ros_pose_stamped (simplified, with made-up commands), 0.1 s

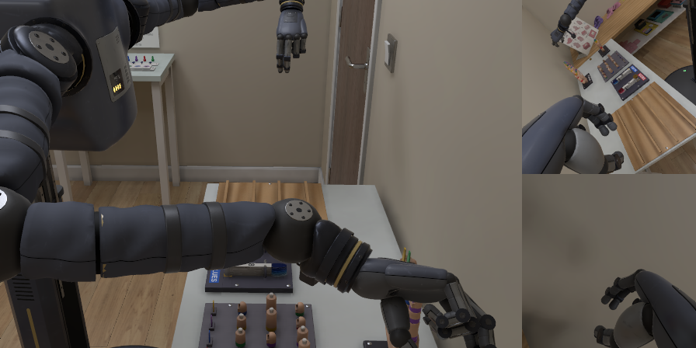R 626 -549 278, 39 -74 -54, 92 32 23, 31, tips 15 24 124, 24 70 125, 6 70 125, -10 40 66, -21 39 60. L 428 401 335, 0 0 -100, 0 100 0, 30, tips 15 -24 124, 24 -69 125, 7 -69 125, -10 -40 66, -21 -39 60. Camera 449 -951 699, -5 89 -45, 100 6 0
right_pose: {position: {x: 0.6262, y: -0.5485, z: 0.2781}, orientation: {x: 0.553, y: 0.683, z: -0.190, w: 0.438}}
right_gripper: {position: 0.0308}
right_thumb: {thumb_x: 0.0152, thumb_y: 0.0241, thumb_z: 0.1244}
right_index: {index_x: 0.0238, index_y: 0.0701, index_z: 0.1255}
right_middle: {middle_x: 0.0065, middle_y: 0.0698, middle_z: 0.1254}
right_ring: {ring_x: -0.0099, ring_y: 0.0400, ring_z: 0.0664}
right_little: {little_x: -0.0213, little_y: 0.0388, little_z: 0.0596}
left_pose: {position: {x: 0.4282, y: 0.4008, z: 0.3346}, orientation: {x: 0.002, y: -1.000, z: -0.001, w: 0.000}}
left_gripper: {position: 0.0299}
left_thumb: {thumb_x: 0.0151, thumb_y: -0.0243, thumb_z: 0.1244}
left_index: {index_x: 0.0239, index_y: -0.0691, index_z: 0.1254}
left_middle: {middle_x: 0.0067, middle_y: -0.0693, middle_z: 0.1253}
left_ring: {ring_x: -0.0099, ring_y: -0.0405, ring_z: 0.0658}
left_little: {little_x: -0.0214, little_y: -0.0386, little_z: 0.0598}

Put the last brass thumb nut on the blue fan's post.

right_pose: {position: {x: 0.6091, y: -0.5578, z: 0.2464}, orientation: {x: 0.706, y: 0.617, z: -0.127, w: 0.325}}
right_gripper: {position: 0.0309}
right_index: {index_x: 0.0238, index_y: 0.0699, index_z: 0.1251}
right_middle: {middle_x: 0.0065, middle_y: 0.0699, middle_z: 0.1254}
right_ring: {ring_x: -0.0103, ring_y: 0.0401, ring_z: 0.0664}
right_little: {little_x: -0.0212, little_y: 0.0395, little_z: 0.0601}
left_pose: {position: {x: 0.4282, y: 0.4007, z: 0.3345}, orientation: {x: 0.002, y: -1.000, z: -0.002, w: 0.001}}
left_gripper: {position: 0.0296}
left_thumb: {thumb_x: 0.0153, thumb_y: -0.0244, thumb_z: 0.1244}
left_index: {index_x: 0.0239, index_y: -0.0690, index_z: 0.1254}
left_middle: {middle_x: 0.0067, middle_y: -0.0694, middle_z: 0.1253}
left_ring: {ring_x: -0.0100, ring_y: -0.0405, ring_z: 0.0655}
left_little: {little_x: -0.0211, little_y: -0.0386, little_z: 0.0599}
